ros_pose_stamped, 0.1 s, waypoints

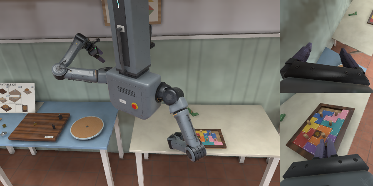R 292 -320 50, 72 -32 -62, -41 -91 0, 12. L 241 522 600, 61 -19 -77, -60 -75 -29, 94. Base. Camera -918 -750 1333, 66 51 -55, 58 -81 -6
right_pose: {position: {x: 0.2924, y: -0.3200, z: 0.0504}, orientation: {x: 0.879, y: -0.187, z: 0.429, w: 0.093}}
right_gripper: {position: 0.0124}
left_pose: {position: {x: 0.2411, y: 0.5216, z: 0.6003}, orientation: {x: -0.871, y: 0.355, z: -0.339, w: 0.029}}
left_gripper: {position: 0.0940}
base: {forward: 0.0000, left: 0.0000, turn_left: 0.000}

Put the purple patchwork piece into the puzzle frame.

right_pose: {position: {x: 0.2924, y: -0.3201, z: 0.0454}, orientation: {x: 0.879, y: -0.187, z: 0.428, w: 0.092}}
right_gripper: {position: 0.0000}
left_pose: {position: {x: 0.2411, y: 0.5216, z: 0.6003}, orientation: {x: -0.870, y: 0.355, z: -0.341, w: 0.028}}
base: {forward: 0.0001, left: 0.0001, turn_left: 0.001}
